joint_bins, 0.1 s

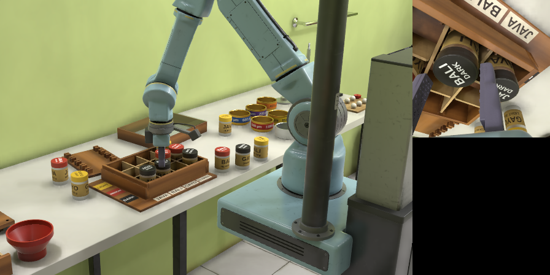R joints -10 37 12 126 -27 23 -11, 443 137 847, 0 0 -100, -71 71 0, 55. Torso joints 517. Base. Camera -591 1124 1453, 62 -70 -35, -74 -67 1

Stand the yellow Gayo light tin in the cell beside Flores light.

128 125 133 120 128 141 124 193 128 128 128 128
